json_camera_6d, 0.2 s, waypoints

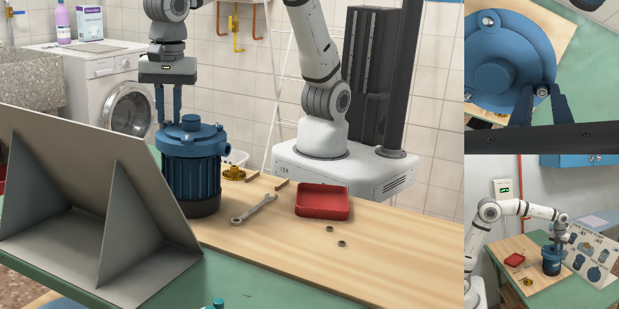R -130 -77 1035, -2 94 35, -100 -4 4, 21. Base. Camera 493, 3 -94 -35
{"arm": {"position": [-0.130, -0.077, 1.035], "rotation": [-0.048, 0.351, -0.935, -0.999, -0.040, 0.037], "gripper": 0.021}, "base": [0.000, 0.000, 0.000]}

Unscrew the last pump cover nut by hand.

{"arm": {"position": [-0.130, -0.078, 1.034], "rotation": [-0.049, 0.351, -0.935, -0.998, -0.040, 0.037], "gripper": 0.000}, "base": [0.000, 0.000, 0.000]}
